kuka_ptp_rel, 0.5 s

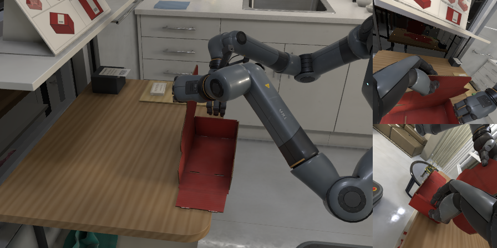R joints 31 36 -16 102 82 -90 -46, 550 -132 874, 1 10 -100, 4 99 10, 13, tips 17 31 123, 25 61 123, 6 61 122, -14 64 120. L joints 35 31 -18 111 54 -65 66, 630 33 1027, -2 -82 -57, -100 0 4, 0, tips 18 -45 121, 24 -58 124, 6 -59 124, -14 -61 121. Torso joints 585. Base. Camera 530 997 1487, 10 -85 -51, -99 -12 1

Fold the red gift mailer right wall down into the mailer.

R: PTP_REL {A1 -1.03, A2 -0.38, A3 -0.38, A4 -0.87, A5 -0.47, A6 1.18, A7 -1.62}
R: GRIP(21.9)
R: SET_thumb({thumb_x 0.0, thumb_y -1.3, thumb_z 0.7})
R: SET_index({index_x 0.2, index_y 3.8, index_z 0.7})
R: SET_middle({middle_x 0.0, middle_y 2.7, middle_z 1.1})
R: SET_ring({ring_x -0.3, ring_y 1.0, ring_z 0.3})
L: PTP_REL {A1 0.19, A2 -0.10, A3 -0.14, A4 -0.32, A5 -0.04, A6 0.04, A7 -0.04}
